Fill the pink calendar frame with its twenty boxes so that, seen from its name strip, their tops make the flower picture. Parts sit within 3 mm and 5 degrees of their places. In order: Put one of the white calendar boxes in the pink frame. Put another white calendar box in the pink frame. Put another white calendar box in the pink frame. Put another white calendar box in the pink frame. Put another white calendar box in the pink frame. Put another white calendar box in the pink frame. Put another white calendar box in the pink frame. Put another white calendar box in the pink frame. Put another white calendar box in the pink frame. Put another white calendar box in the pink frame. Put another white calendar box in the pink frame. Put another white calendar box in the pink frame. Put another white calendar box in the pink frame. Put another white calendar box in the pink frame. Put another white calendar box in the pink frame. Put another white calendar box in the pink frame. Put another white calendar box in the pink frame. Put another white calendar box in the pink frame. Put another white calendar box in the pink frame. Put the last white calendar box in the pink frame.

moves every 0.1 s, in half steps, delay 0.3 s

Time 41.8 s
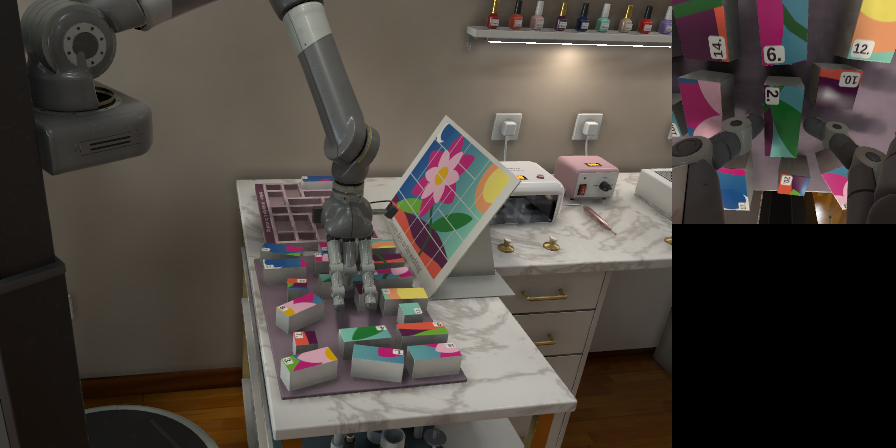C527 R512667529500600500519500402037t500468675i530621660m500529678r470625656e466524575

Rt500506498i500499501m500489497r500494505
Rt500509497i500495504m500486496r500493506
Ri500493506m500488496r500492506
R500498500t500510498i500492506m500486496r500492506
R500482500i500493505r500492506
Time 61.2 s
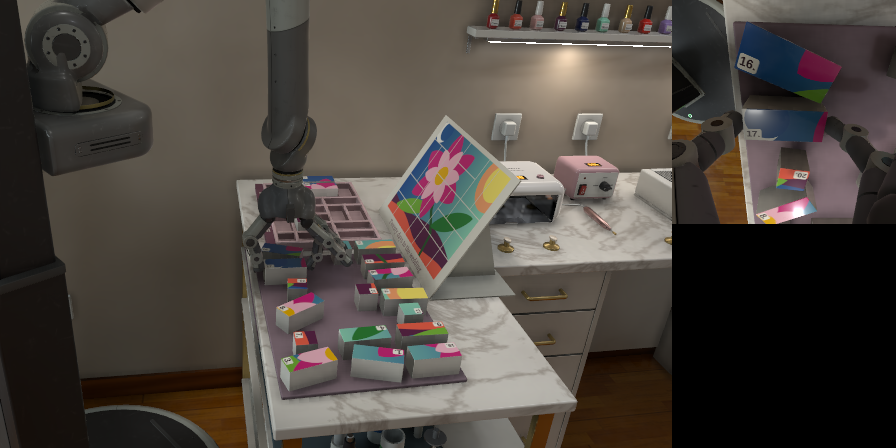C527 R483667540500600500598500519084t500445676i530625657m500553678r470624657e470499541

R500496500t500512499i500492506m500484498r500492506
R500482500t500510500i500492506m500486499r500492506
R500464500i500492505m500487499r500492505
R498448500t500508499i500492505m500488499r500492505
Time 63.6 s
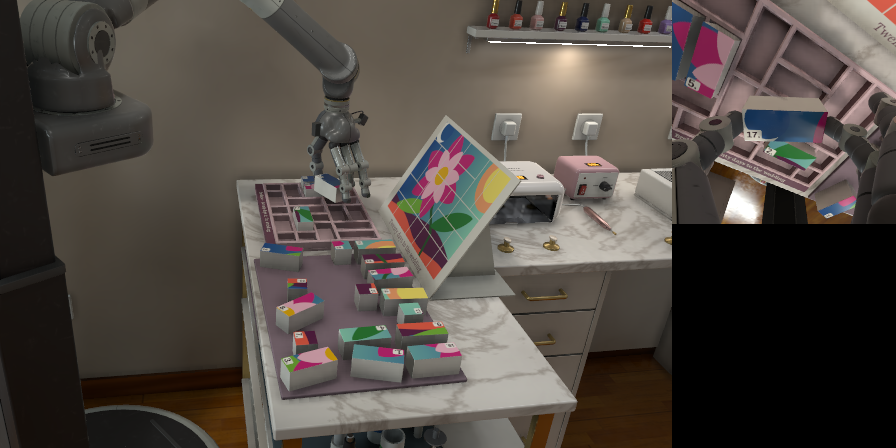C527 R508652623499600499556500417080t500448676i530594676m500551678r470594676e429531605

R526508581502532498500
R519514556504522499500
R513518530504514499500
R508530513
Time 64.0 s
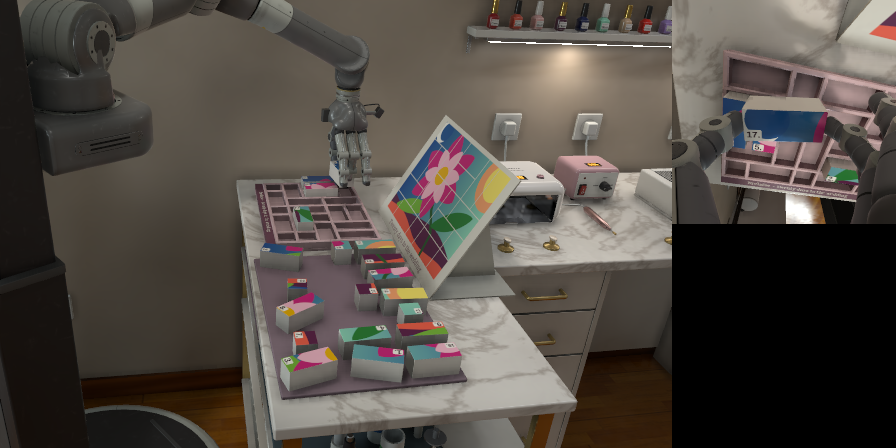C527 R515653646500600498527498404080t500448676i530594676m500551678r470594676e434548606

R505536503
R502524500
R500506500
hold
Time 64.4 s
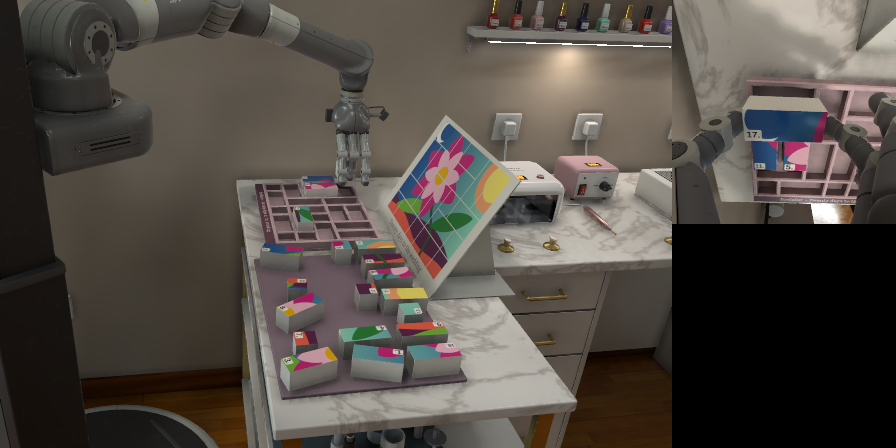C527 R517658653500600499519499402080t500448676i530594676m500551678r470594676e438556605

hold
hold
R500506500498500498500
R500512502495500497500
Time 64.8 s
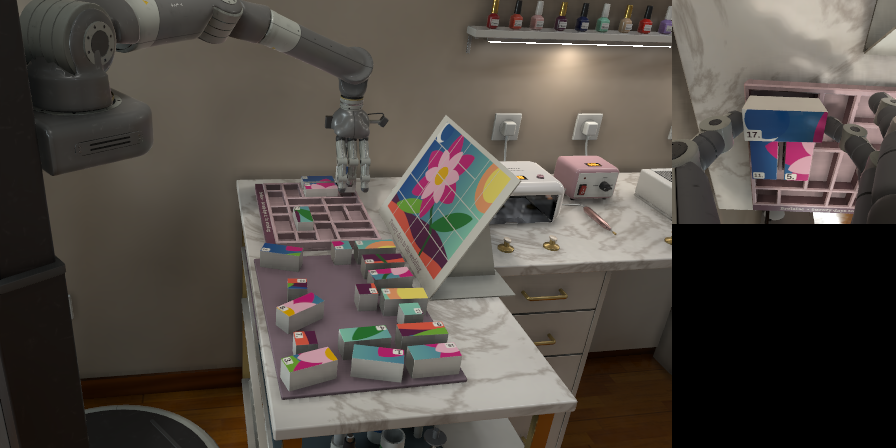C527 R517660653500600500519500402080t500448676i530594676m500551678r470594676e438556605

R500516502
R500516500498500500500
R500518500
R500520500
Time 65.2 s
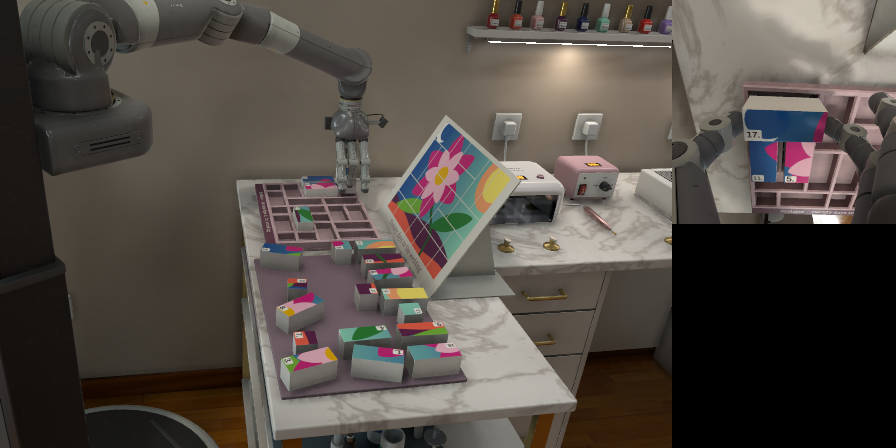C527 R517662653501600498519498402080t500448676i530594676m500551678r470594676e438558605

R500518500
R500510500t500508499m500487499
Rt500503500m500496500
R500500500t500499500m500501500
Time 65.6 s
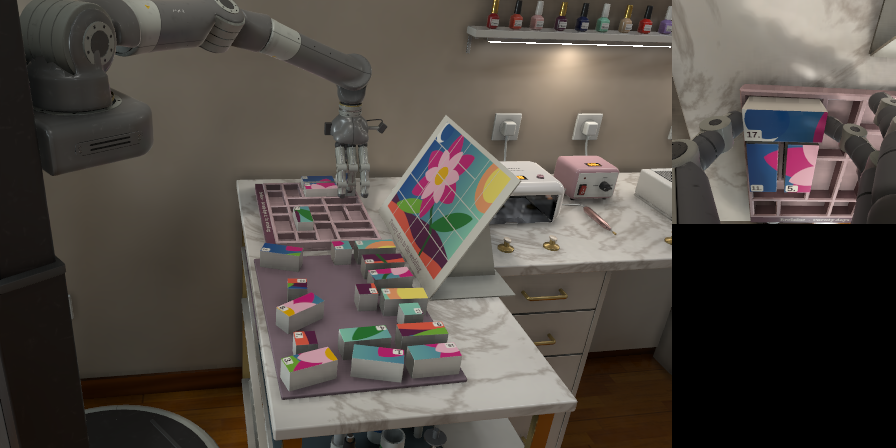C527 R517666653501600497519497402080t500448676i530594676m500551678r470594676e440562604

Rt500498500m500502500
Rt500497501m500503500
Rt500496501m500503500
Rt500494501i500504498m500505500r500504498
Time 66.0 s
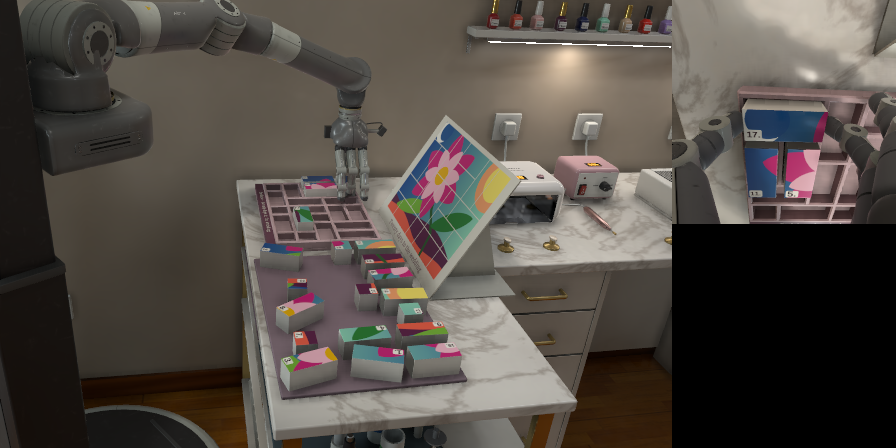C527 R517667653501600497519497402085t500445676i530594676m500554678r470594676e440562604

Rt500493500i500513494m500509500r500512494
Rt500492500i500517491m500509500r500516491
Rt500493499i500516490r500521488
Rt500496499i500514490r500515491
Ri500514489r500511492
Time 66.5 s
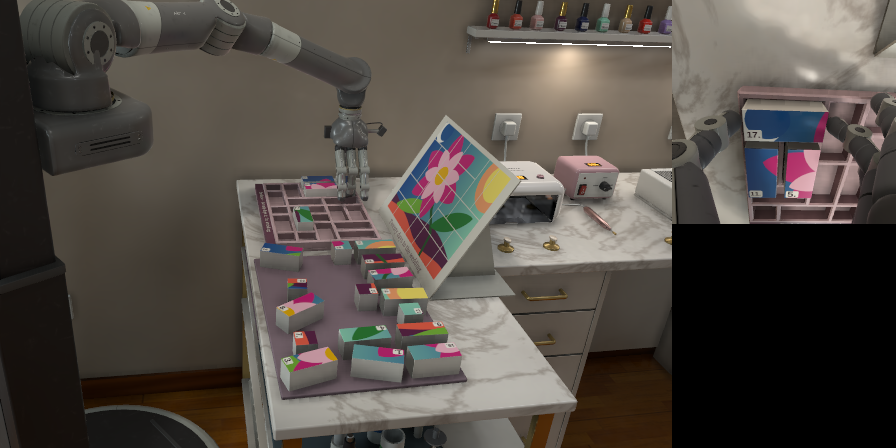C527 R517667653501600497519497402097t500440677i530602673m500560678r470601673e440562604

Rr500507494
Rt500499500i500507495r500506495
hold
R500496500t500499500
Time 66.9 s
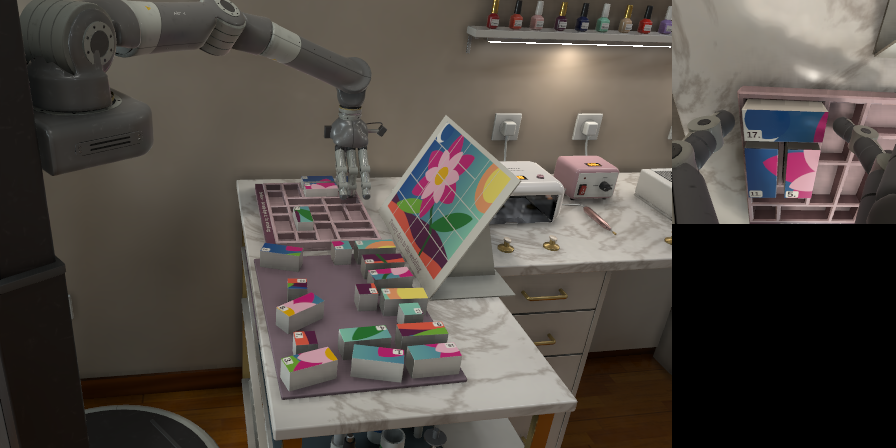C527 R517667653501600497519497402107t500434676i530620661m500564678r470619662e440562604

R500474498504500499500
R501450496506500501500t500504500m500496500
R502442488504504501500t500505500m500495500
R504450473500512500500m500495500
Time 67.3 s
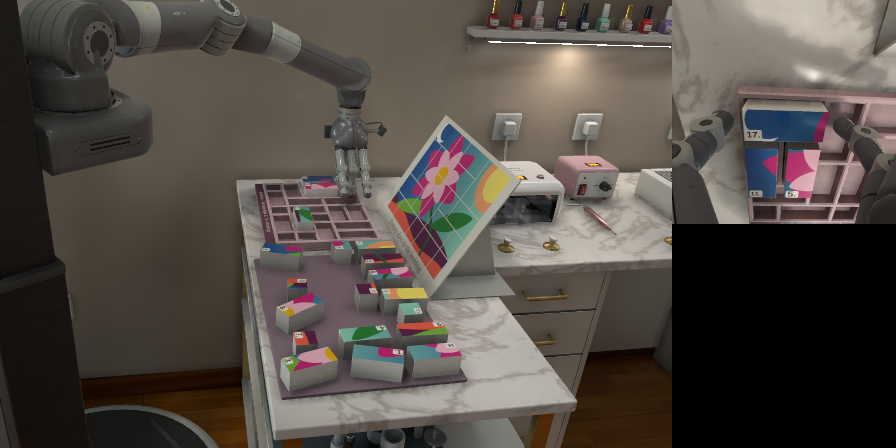C527 R517666653501600498519498402107t500434676i530624657m500564678r470625657e439559605

R509468450498522500500m500495500
R513482427498532500500t500502500m500496500e484470504
R518494404500542500500t500502500e488474504
R519498388500550502500t500503500e492476499
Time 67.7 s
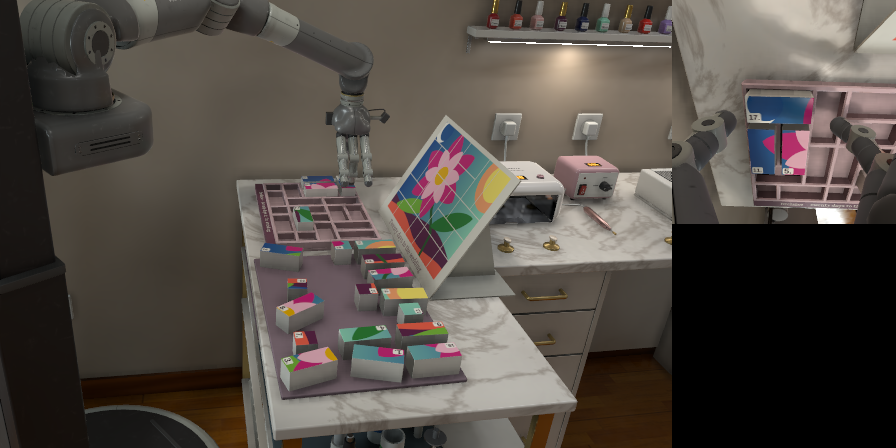C527 R518655649501600501512501401099t500438676i530624657m500560678r470624657e435548606

R520498380498552502500t500499500m500498500
R520500382498552500500t500503500i500498502m500493500r500499501
R523500383498552500500i500500499m500499500r500500499
R520500380498552502500t500504500i500499501m500496500r500499500
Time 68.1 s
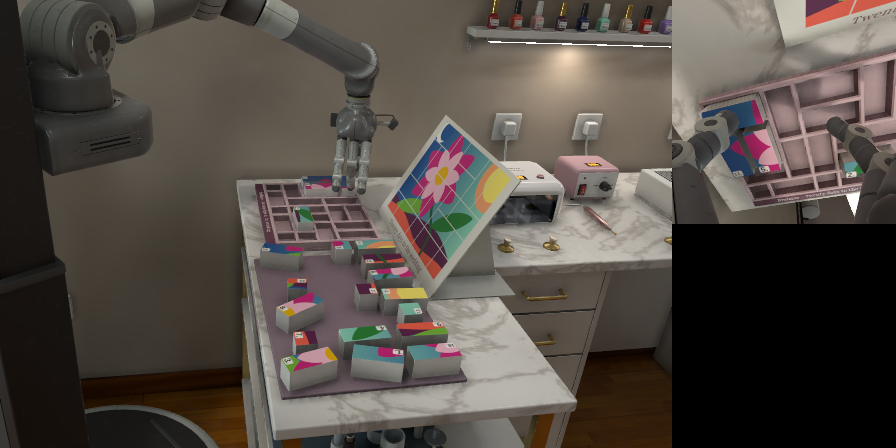C527 R522653627501600501478501402094t500439676i530624657m500557678r470624657e434543606

R520500380498552502500t500501500i500501499m500503500r500501499
R520500382498552500500i500504496r500505496e530502485
R521498384500550500500i500503497r500505496e530508485
R520500382500550500500
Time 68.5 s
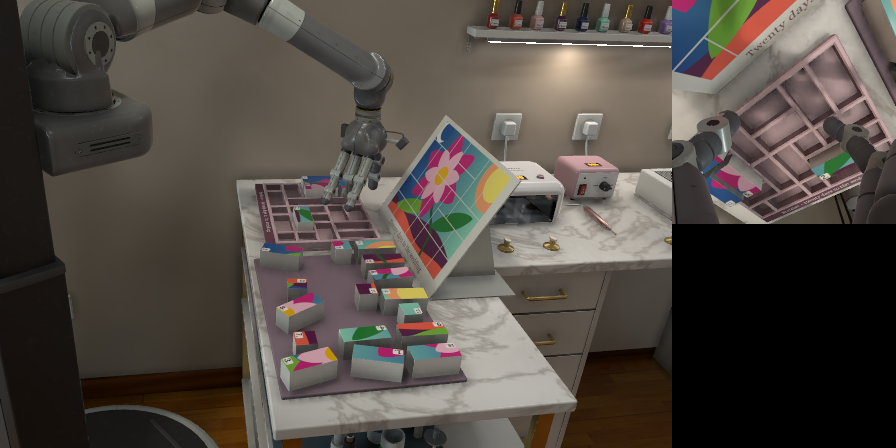C527 R526653600500600500442500419088t500442676i530622660m500553678r470620661e438540603

R520500382498552500500i500503497
R521502384498550500500i500504496
R519504398500544500500
R514508417500536500500
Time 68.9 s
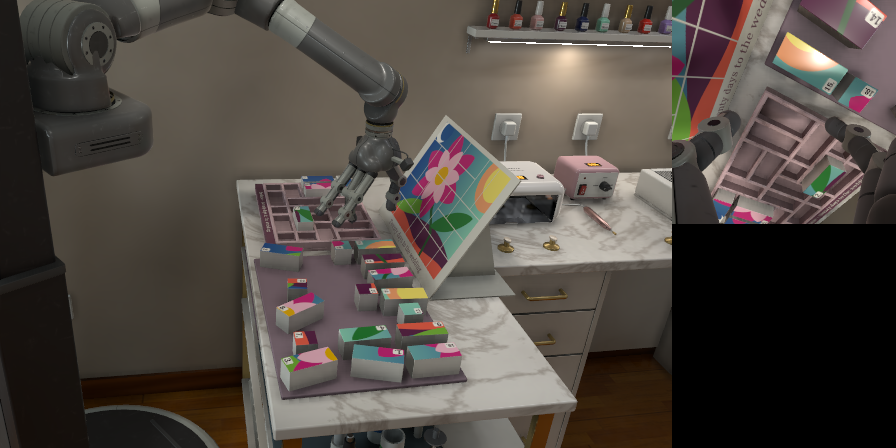C527 R530653574500600500414501448091t500441676i530622660m500555678r470624658e446542599

R509516442500524500500
R505520467498514500500i500503497
R502514486498508500500
Rr500502498
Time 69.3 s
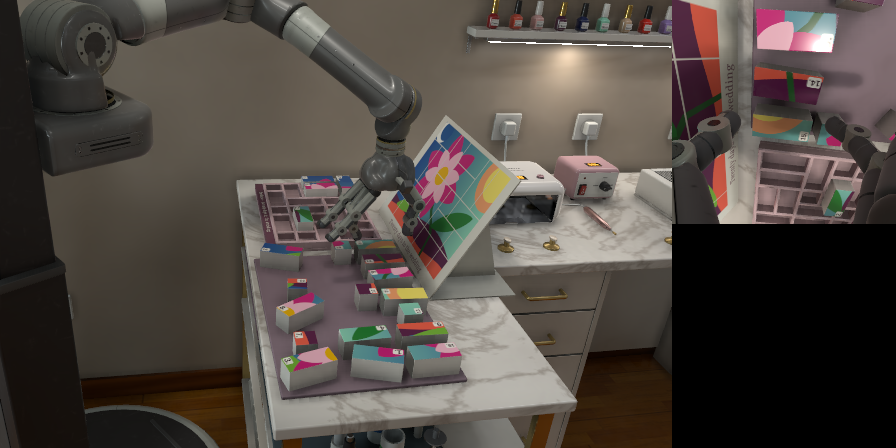C527 R534655553500600500403500477091t500441676i530622659m500556678r470623658e455544593

R500500500i500505496
hold
R500504500i500503497
R500522498
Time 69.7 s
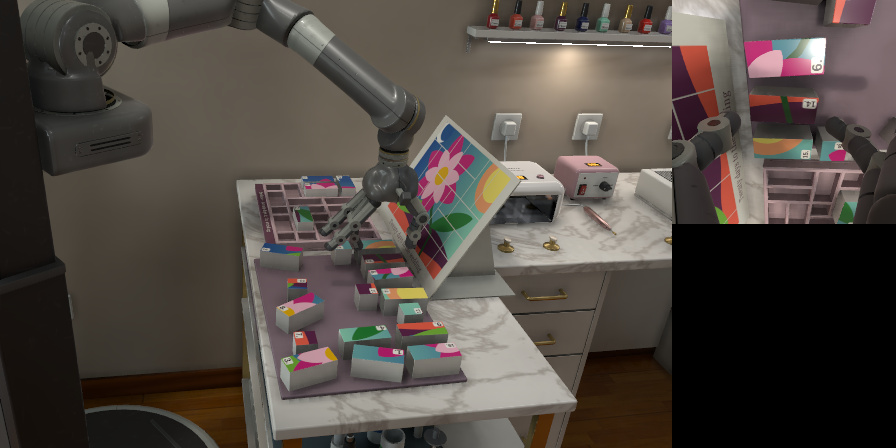C527 R535657550500600500402500482091t500441676i530621660m500556678r470623658e456546593

R499538496500502500500
R500538498
R502528500
R500518500e502516500
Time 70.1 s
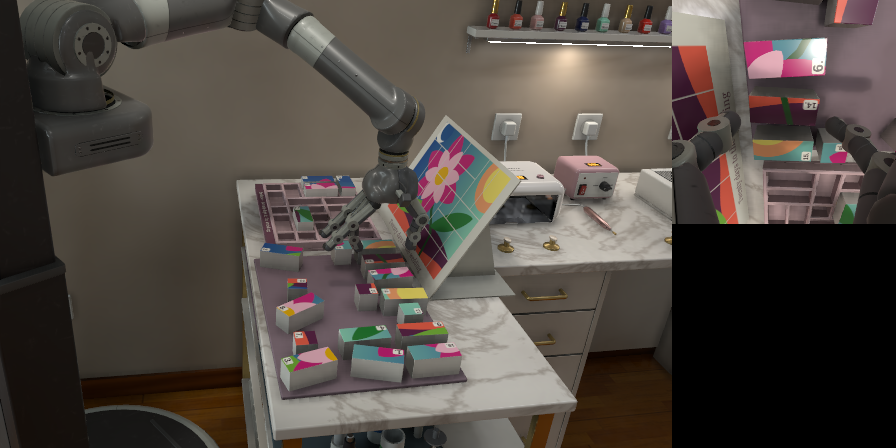C527 R534660550500600500402500483091t500441676i530625657m500556678r470623659e457549592

R500512500t500504500m500496500r500502498e502514500
Rm500495500e500504500
Rt500504500m500495500
Rt500504500m500496500
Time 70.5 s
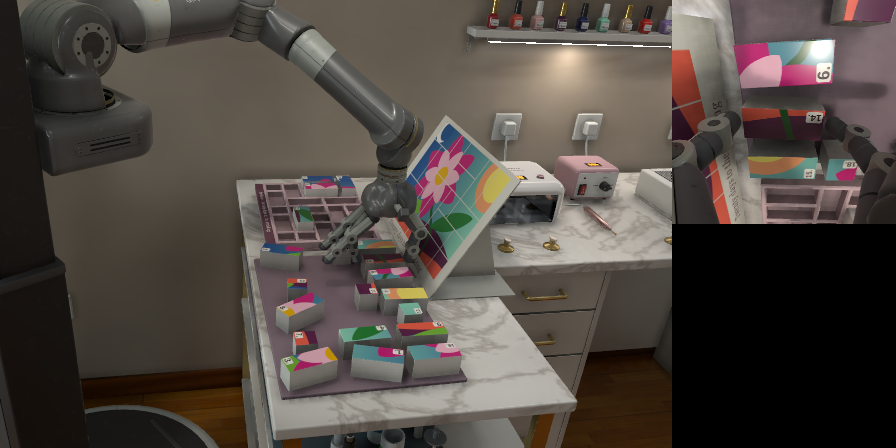C527 R535666550500600500401500483091t500441676i530625657m500556678r470623659e457552592

Rt500501500
Rt500505500i500496503m500491500r500500499
Rt500509500i500493506m500486499r500496503
Rt500510499i500493506m500485498r500493506
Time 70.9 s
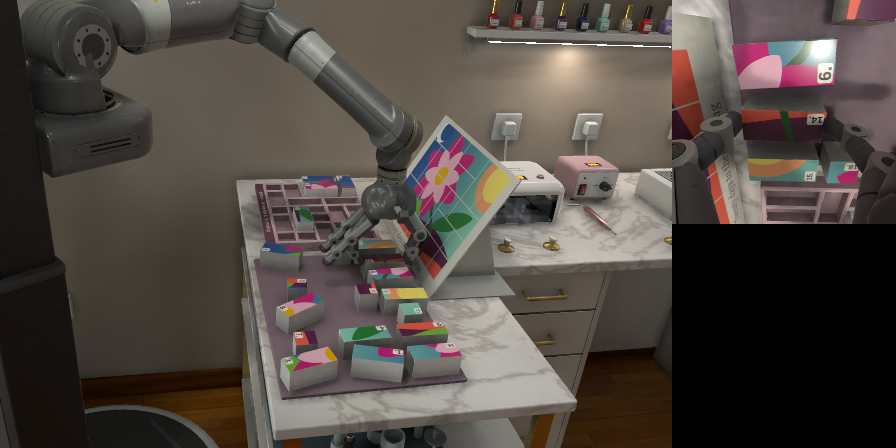C527 R535667550500600500401500483084t500445676i530625657m500552678r470622659e457552592

Rt500512499i500492506m500484498r500493505
Ri500492506r500495504
R498498500t500510499i500492506m500485498r500496503
R498482500t500509499i500492505m500487498r500494504
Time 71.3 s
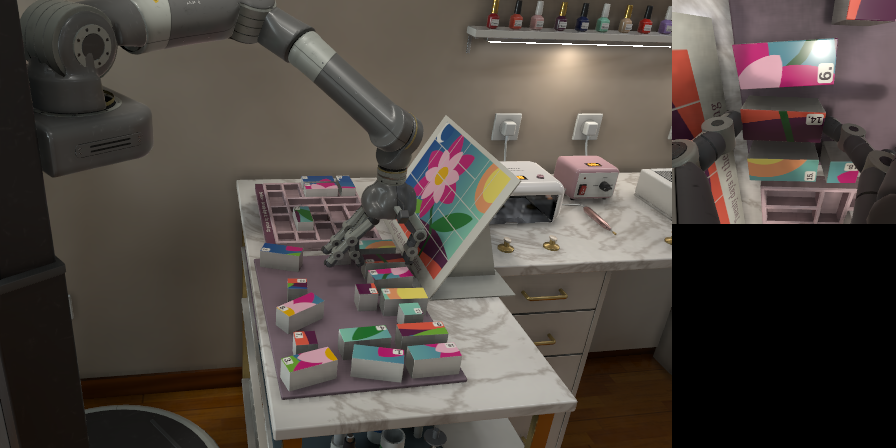C527 R535667550500600500401500483080t500446676i530618662m500549678r470614666e457552592

R500462500t500508500i500492505m500488499r500497502
R500446500t500507500i500492505m500489499
R500442500500498500500i500492505r500499501
R496452503500490500500i500492504r500498501e492472503
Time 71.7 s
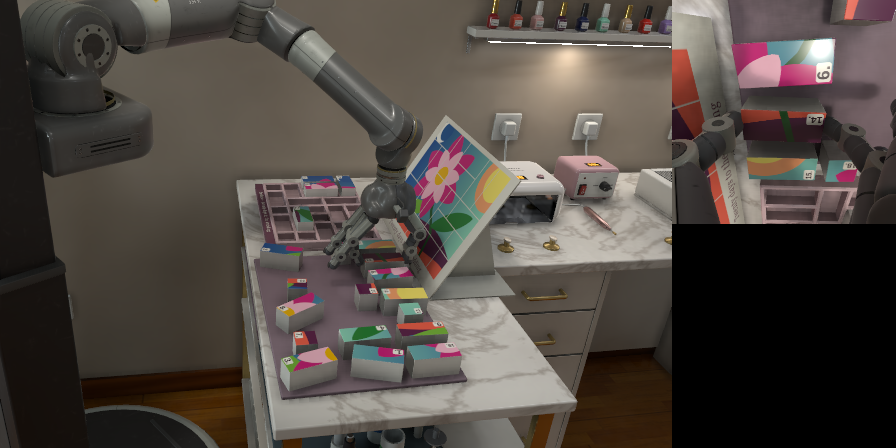C527 R535664550500600500401500483080t500446676i530609669m500550678r470608670e457549592

R493468507500480502500r500498501
R486482512500464500500t500508499i500496502m500488499
R478490517500446500500i500496501r500498501
R469494525498430500500
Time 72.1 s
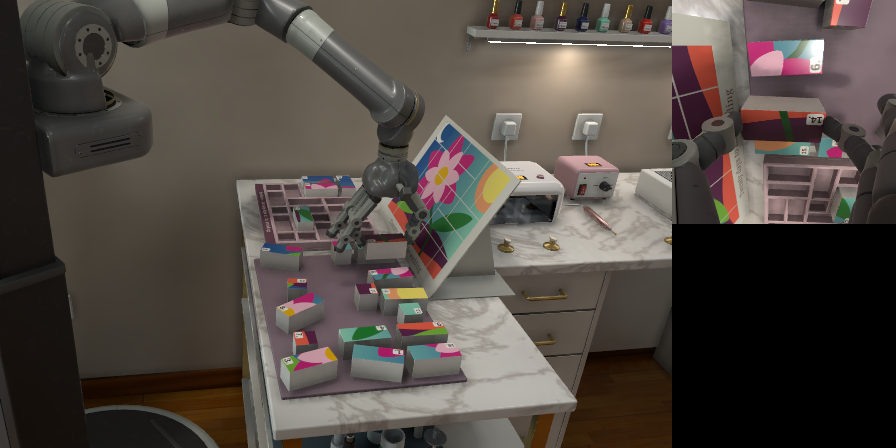C527 R534653550500600500402500478081t500446676i530599674m500550678r470606671e454542593

R464498530498418500500i500498501r500497502
R464500530500412500500
R464500530500412500500t500507500m500489499r500498501
R464500530500412500500m500490499r500500499e480464501
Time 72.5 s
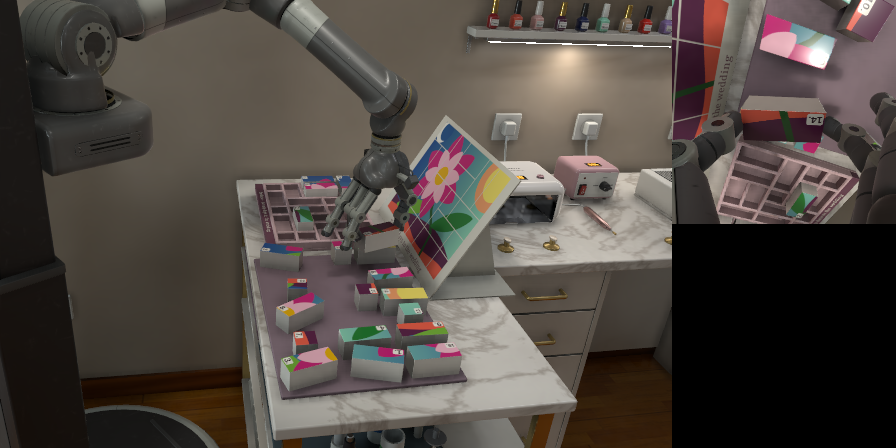C527 R529651555500600500422500437080t500446676i530594676m500550678r470604672e450533594

R464500532498412500500t500508500m500488499r500501499e480462499
R462502530498414500500t500510499m500485498r500498500e485458492
R464500530500414502500t500511499m500484498r500495502e486458490
R464500530500412502500
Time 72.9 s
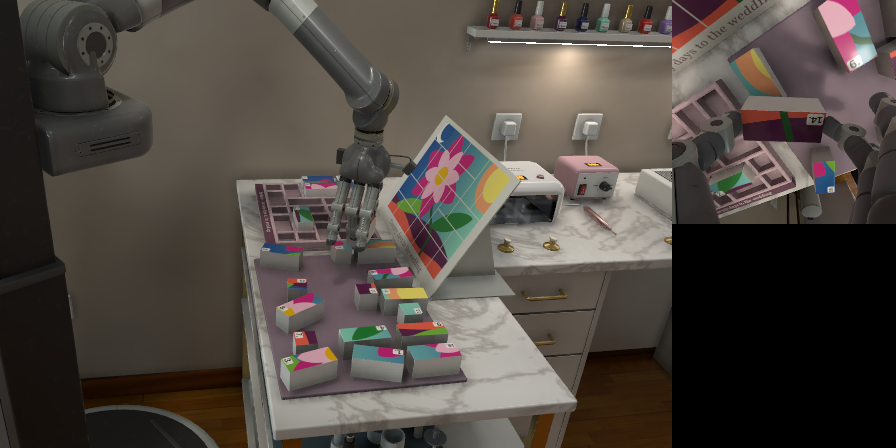C527 R521651561500600500480500402081t500446676i530595676m500550678r470602673e446524594

R464500532500412500500r500495502
R464500532500414500500
R462500530500414500500t500509500m500485499
R464500530500414500500
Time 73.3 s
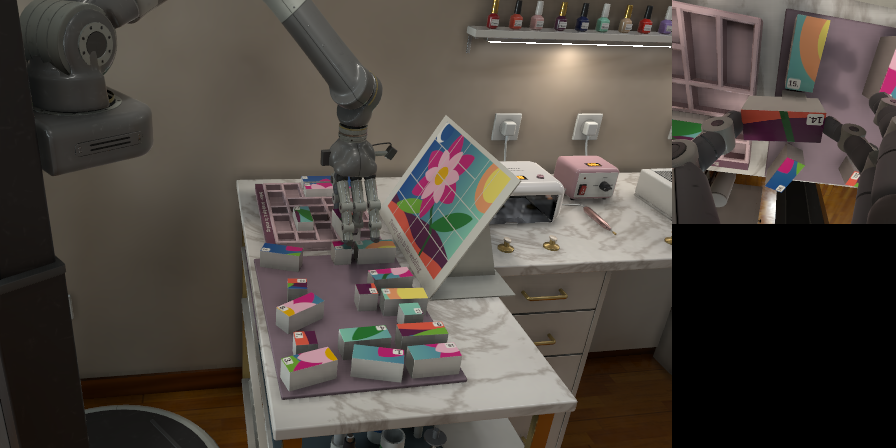C527 R513651568500600500547500411080t500446676i530595676m500550678r470598675e443514591

R464500530498412502500t500510499m500484498
R464500530498412502500
R464500532500414500500e493472483
R462500532500414500500e493474483
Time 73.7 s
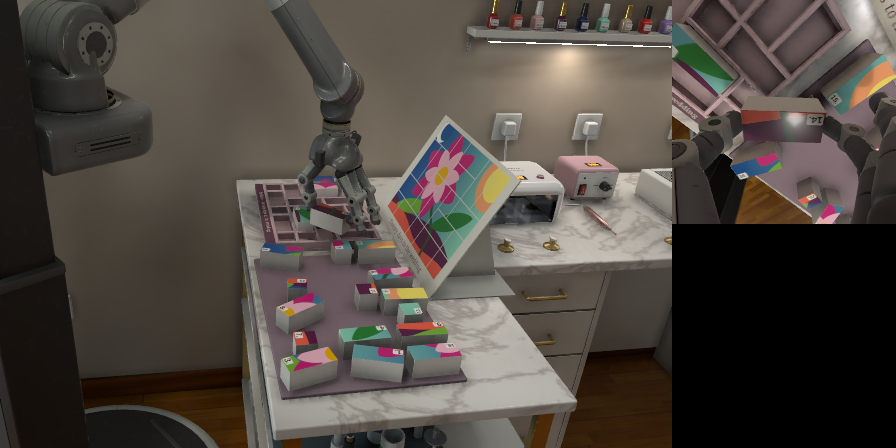C527 R505652575500600500592500460080t500446676i530595676m500549678r470595676e442506587

R462500530500412500500e497476482
R464500530500412502500
R464500530500414502500
R462500530500414500500
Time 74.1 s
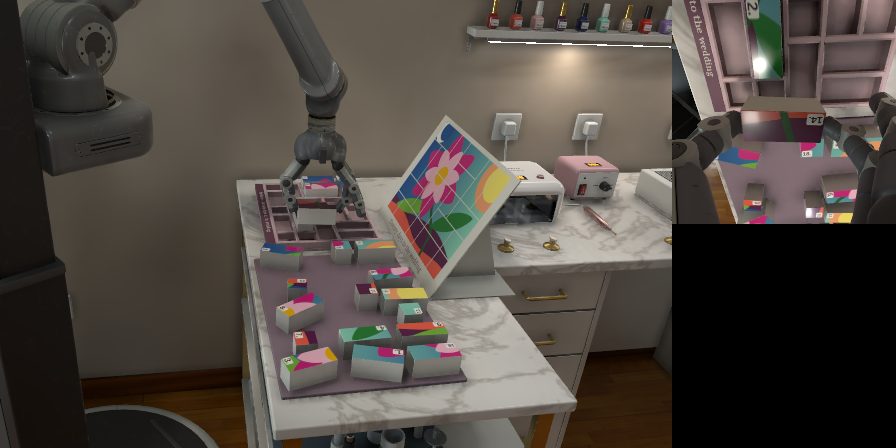C527 R496652582500600500596500527080t500446676i530595676m500549678r470595676e441500583

R462500530500414500500
R462500530500414500500
R464500530500414500500
R468504527500424500500
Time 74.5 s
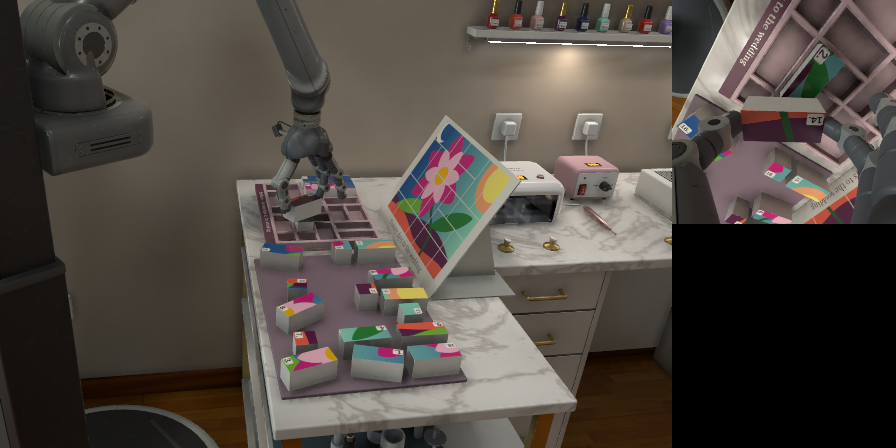C527 R488652589500600500557500582080t500446676i530595676m500549678r470595676e441496579

R475508522500440500500
R482512515500458502500e505506503
R489518510500474502500
R497530505
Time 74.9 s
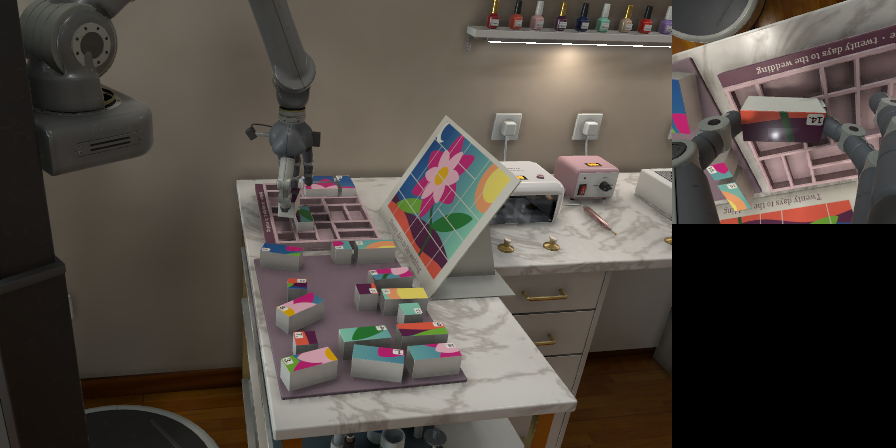C527 R481653595500600500499500600080t500446676i530595676m500549678r470595676e442495577

R500538500502498500500
R500524498
hold
R498498500
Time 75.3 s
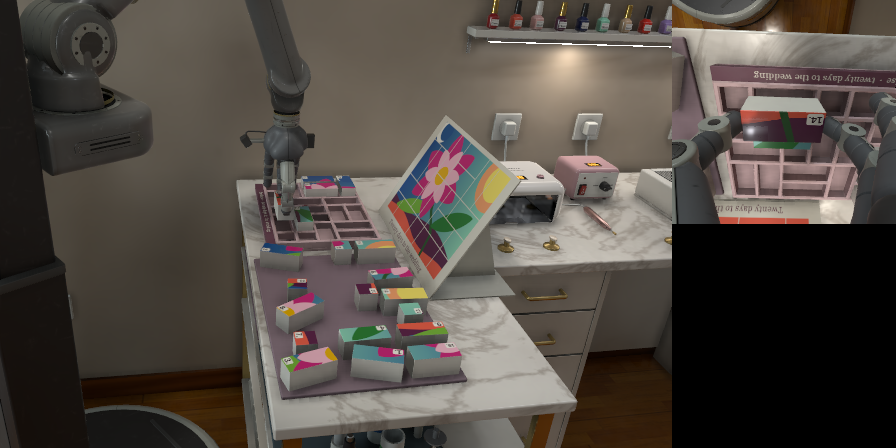C527 R479658597500600500482500598080t500446676i530595676m500549678r470595676e445499578

hold
hold
hold
R500506500502498500500
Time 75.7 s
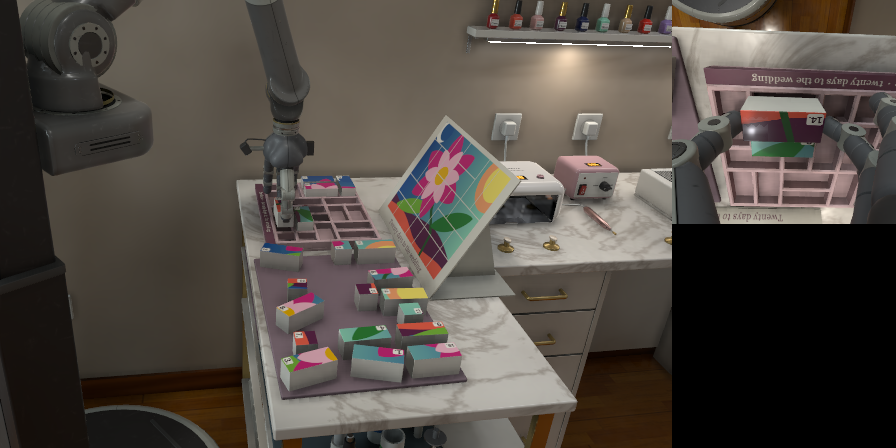C527 R479660597500600501482499598080t500446676i530595676m500549678r470595676e446500578

R500512500504498499500
R500516500504500499500
R502516500
R500518500
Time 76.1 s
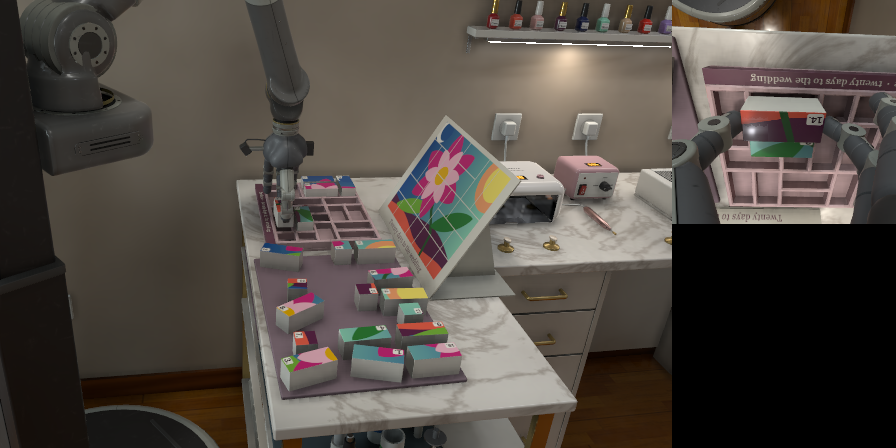C527 R479661597500600502481498598080t500446676i530595676m500549678r470595676e447500577

R500520500
R500516500
R500510500t500508500m500488499
R500504500t500503500m500496500
